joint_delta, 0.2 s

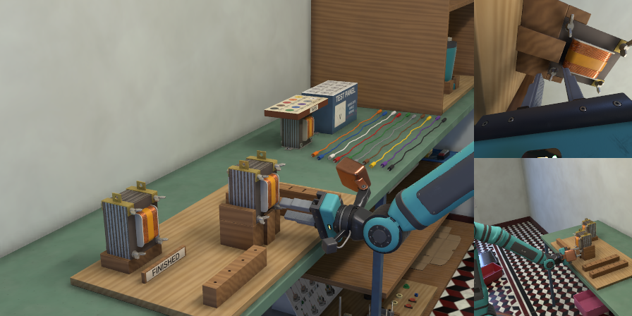R joints -9 -2 136 1 -44 59, 727 107 87, 99 15 0, -8 51 86, 34. Base. Camera -61 1214 653, 61 -73 -31, -77 -64 -3

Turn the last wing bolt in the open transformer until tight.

R498501501510497102500 B500500500
